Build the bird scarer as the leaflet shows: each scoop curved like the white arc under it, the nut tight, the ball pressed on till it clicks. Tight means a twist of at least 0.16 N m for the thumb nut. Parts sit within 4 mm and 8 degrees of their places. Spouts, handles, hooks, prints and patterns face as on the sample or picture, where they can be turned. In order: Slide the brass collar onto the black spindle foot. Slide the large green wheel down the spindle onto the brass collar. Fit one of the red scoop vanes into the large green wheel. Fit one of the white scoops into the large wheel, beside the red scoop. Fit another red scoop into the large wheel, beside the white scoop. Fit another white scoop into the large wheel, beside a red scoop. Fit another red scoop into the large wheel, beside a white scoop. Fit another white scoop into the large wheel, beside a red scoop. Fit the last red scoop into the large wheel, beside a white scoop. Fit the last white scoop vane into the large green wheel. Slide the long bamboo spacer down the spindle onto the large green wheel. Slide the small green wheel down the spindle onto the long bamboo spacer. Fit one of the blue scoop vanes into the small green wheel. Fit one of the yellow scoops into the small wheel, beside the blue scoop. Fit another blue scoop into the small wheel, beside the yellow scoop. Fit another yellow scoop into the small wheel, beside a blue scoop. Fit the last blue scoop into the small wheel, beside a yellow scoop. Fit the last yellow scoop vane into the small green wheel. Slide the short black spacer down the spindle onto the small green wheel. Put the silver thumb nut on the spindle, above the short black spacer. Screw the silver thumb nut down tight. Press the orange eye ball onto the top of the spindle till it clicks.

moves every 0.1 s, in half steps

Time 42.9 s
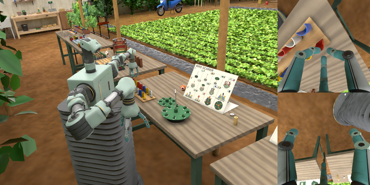C524 R477664501501600499529500596142t500418647i571541647m429541647e427625455 L469707801500600500471500596020t500518646i516491647m484491647e441644737

L497506497
L497518497500502500500
L497532497
L497538499t500496500i496502500m504502500
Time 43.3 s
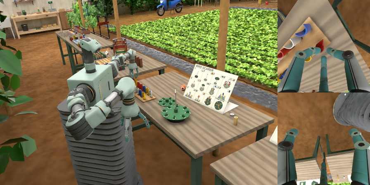C524 R477664501501600499529500596142t500418647i571541647m429541647e427625455 L469710801500600500472500596020t500518646i516491647m484491647e441646737

L499536498i495502500m505503500
L499530498t500496500i495503500m505503500
Lt500496501i495503500m505503500
L497506499t500496501i495503500m505503500
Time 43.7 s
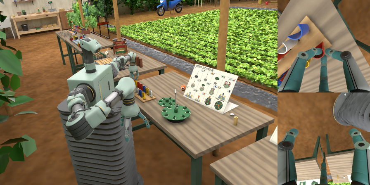C524 R477664501501600499529500596142t500418647i571541647m429541647e427625455 L469716801500600500472500596010t500513647i511494647m489494647e443649736

Lt500495500i495503500m505503500
Lt500494499i495503499m506503499
Lt500498499i498501499m503501499
Lt500489494i486508490m515507490
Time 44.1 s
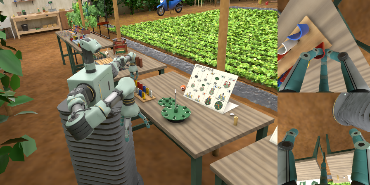C524 R477664501501600499529500596142t500418647i571541647m429541647e427625455 L469716801500600500472500596003t500509647i509495648m492496648e444649736

Lt500481488i474515480m525514480
Lt500475482i468519471m531517471
Lt500476483m530516473
L497494497t500477484m530515474
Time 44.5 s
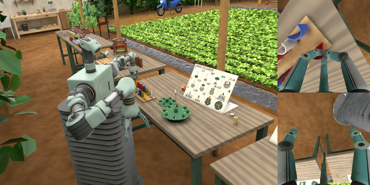C524 R477664501501600499529500596142t500418647i571541647m429541647e427625455 L469716801500600500472500596000t500507645i507495646m494498646e444649736

L497486499
L497472499
L497454499
L499440496
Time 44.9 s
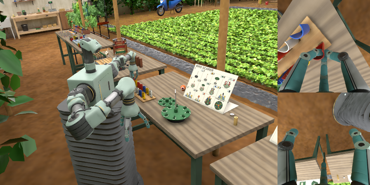C524 R477664501501600499529500596142t500418647i571541647m429541647e427625455 L469713801500600500472500596000t500507645i507495646m494498646e442647737

L499428490e468472504
L504422480500502500500e459474503
L512424460500512500500i474522474
L521430441500524500500
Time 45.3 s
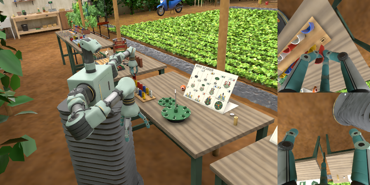C524 R477664501501600499529500596142t500418647i571541647m429541647e427625455 L470701799500600500473500596000t500505644i500492644m494505644e435642738

L529444415500534500500i479523476m530508476
L533458396500542500500i480523477
L538474384500548500500
L541486379498550501500e456504493
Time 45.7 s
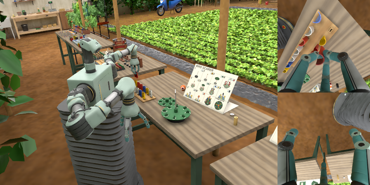C524 R477664501501600499529500596142t500418647i571541647m429541647e427625455 L476693783500600501495499600000t500506645i499493644m494506643e423640737

L542492379497550499500e471512495
L541494379497550499500
L541494379497550499500
L541496379498550501500
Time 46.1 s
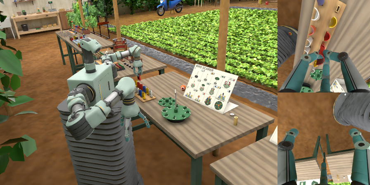C524 R477664501501600499529500596142t500418647i571541647m429541647e428625455 L483692763500600501524499597000t500506645i499493644m494507643e419641736

L541494379498550501500
L542494379500548500500e522504503
L541494379500548500500e527506504
L541494381499548498500e537508505
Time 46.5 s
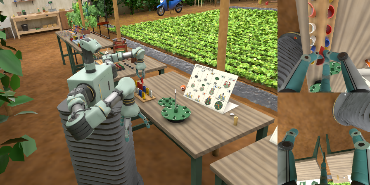C524 R477664501500600499529500596142t500418647i571541647m429541647e428625455 L491692743500600501551499586000t500506645i499493644m494507643e421641737

L541494381498550501500e546502506
L541494381498550501500m529507477
L541494381498550501500
L541494381498548501500
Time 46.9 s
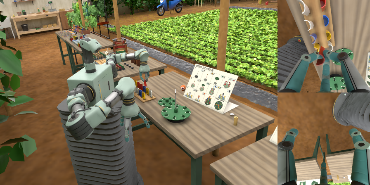C524 R477664501501600499529500596142t500418647i571541647m429541647e428625455 L498691723500600501574500568000t500506645i499493644m494507643e430641737

L539494382497548499500
L539494382499548498500e591494495
L539494380500550500500e599492493
L541494381500550500500
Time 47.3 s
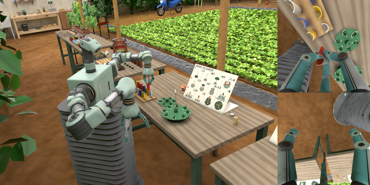C524 R477664501501600499529500596142t500418647i571541647m429541647e427625455 L505691703500600501590500544000t500506645i499493643m494507643e445640737

L541492381498550501500
L541494381498548501500
L541494381498548501500
L539494380500548500500
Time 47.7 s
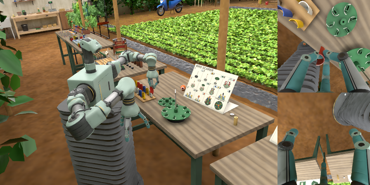C524 R477664501501600499529500596142t500418647i571541647m429541647e427625455 L513690683499600501599500517000t500506645i499493643m494507643e464636733

L541494381499548498500
L539494382497548499500
L541494381497550499500e617474426
L541494381498550501500
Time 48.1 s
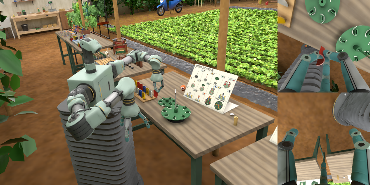C524 R477664501501600499529500596142t500418647i571541647m429541647e427625455 L520690663500600501599500488000t500506645i499493643m494507643e484633723

L542498383500550500500
L539504386500546500500
L532516403500540500500
L525526422497530499500
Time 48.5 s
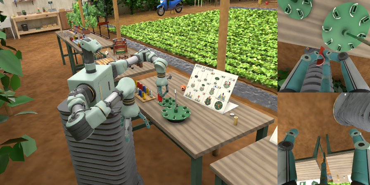C524 R477664501501600499529500596142t500418647i571541647m429541647e427625455 L527691644500600501592501461000t500506645i498493643m494507643e502629709

L516532453497518499500
L506530475
L501520491
L499510498500500500500
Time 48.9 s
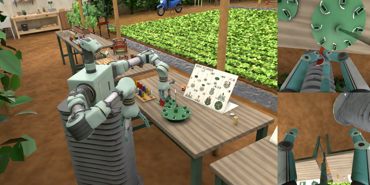C524 R477664501501600500529500596142t500418647i571541647m429541647e427625455 L529696637500600500589500454000t500506645i498493643m494507643e507632703

L498502501
hold
hold
hold
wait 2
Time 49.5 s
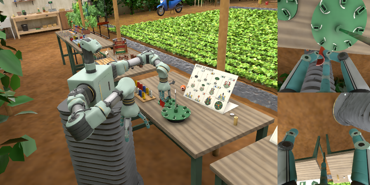C524 R477664501501600500529500596142t500418647i571541647m429541647e427625455 L530697637500600500589501454000t500506645i498493643m494507643e507632703

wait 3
L497486505
L495476510
L490464527500494500500
L480462549500488500500
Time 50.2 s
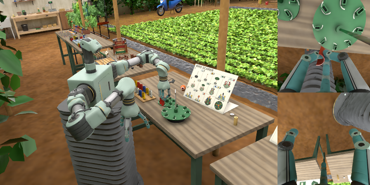C524 R477664501501600500529500596142t500418647i571541647m429541647e427625455 L529694638500600500589501455000t500506645i498493643m494507643e505631705

L469468580500478500500
L459478606501470502500
L454488622503464503500
L450496630503460503500
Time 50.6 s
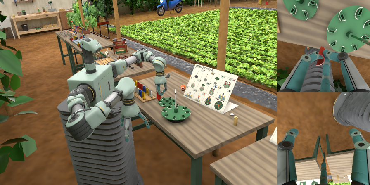C524 R476664501501600500529500596142t500418647i571541647m429541647e427625455 L523690654499600500595501469000t500506645i498493643m494507643e493631717

L449500633503460503500
L449502633503460503500
L449502633503460503500
L449502633503460503500
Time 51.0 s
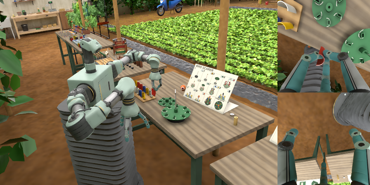C524 R477664501501600500529500596142t500418647i571541647m429541647e427625455 L515690676497600501600503492000t500506645i498493643m494507643e472635730

L449502634503460501500
L449500634504460501500e380530531
L449500634505460503500e386524525
L449500633505460503500e397522515
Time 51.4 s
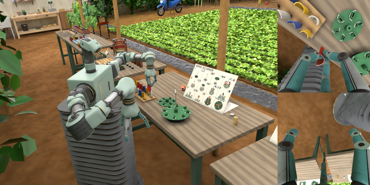C524 R476664501501600500529500596142t500418647i571541647m429541647e427625455 L507691699496600502599504515000t500506645i498493643m494507643e450639736

L449502633505460503500
L448502631505460503500
L448502631505462503500
L449500633505462503500
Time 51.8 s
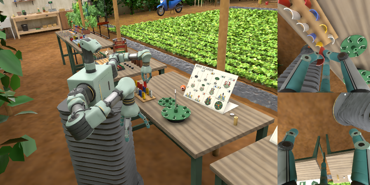C524 R477664501501600500529500596142t500418647i571541647m429541647e427625455 L498691722494600502592505538000t500506645i498493643m494507643e434641738

L449500633504462501500e438496497
L449500633504460501500t500478485e453498497
L451500632506460500500e461500496
L451500632507460502500e472494497
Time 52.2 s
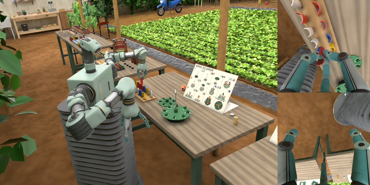C524 R477664501501600499529500596142t500418647i571541647m429541647e427625455 L490692744492600503581505558000t500506645i498493643m494507643e424640737

L449500633507460502500e485492499
L449502633507460502500e491492499
L449500633506460500500e507494502
L449500633506460500500e518494503
